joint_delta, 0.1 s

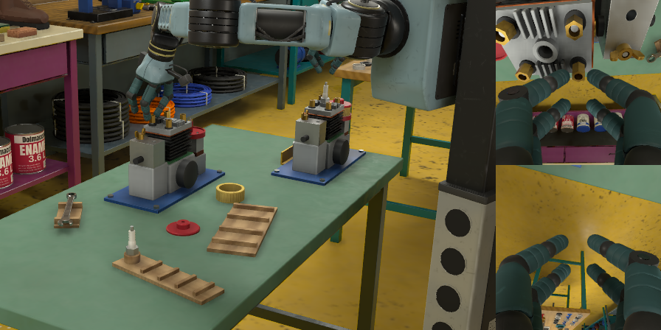R joints 96 43 -97 92 78 -92 17, 548 -247 220, 16 -25 -96, 84 54 0, 19, tips 19 -18 131, 19 17 131, -19 17 131, -19 -17 131. L joints 100 65 -106 95 -99 70 136, 554 368 189, 29 7 -96, -24 97 0, 17, tips 19 16 131, 19 -17 131, -19 -17 131, -19 17 131. Torso joints 717. Base. Camera -837 1414 648, 67 -67 -32, -69 -72 3

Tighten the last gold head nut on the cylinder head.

R500500500500500500500499t500500500i500499500m500500500r500500500 L498500500499503497489491t500496500i500505500m500504500r500496500 B500500500
